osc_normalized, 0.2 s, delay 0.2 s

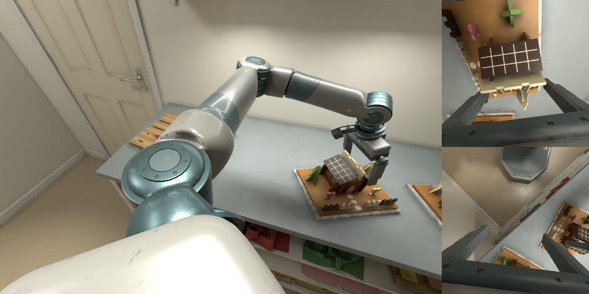R 601 -24 300, 0 0 -100, 0 100 0, 128. L 700 301 106, 33 -9 -94, 27 96 0, 128. Base. Head 69 43. Camera 86 79 604, 26 68 -68, 93 -36 0

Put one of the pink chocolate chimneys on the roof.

[0.000, 0.000, 0.000, 0.000, 0.000, 0.000, -1.00, -0.038, 0.027, 0.208, -0.001, 0.001, 0.021, -1.00, 0.000, 0.000, 0.000, 0.000, 0.000]
